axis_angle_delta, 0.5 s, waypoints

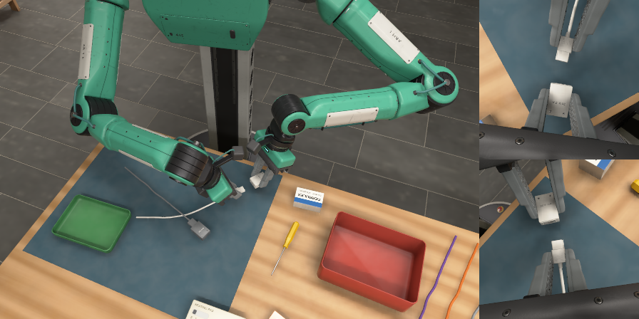R 486 138 44, -31 40 -86, 79 62 1, 17. L 432 196 38, 23 -26 -94, -76 -65 0, 27. Camera 984 244 850, -59 -11 -80, -18 98 0

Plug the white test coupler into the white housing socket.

right position: -1.3 0.4 -0.4; rotation: -0.04 0.00 1.00 2.8; gripper: 0.1
left position: 0.0 0.0 0.0; gripper: 0.0
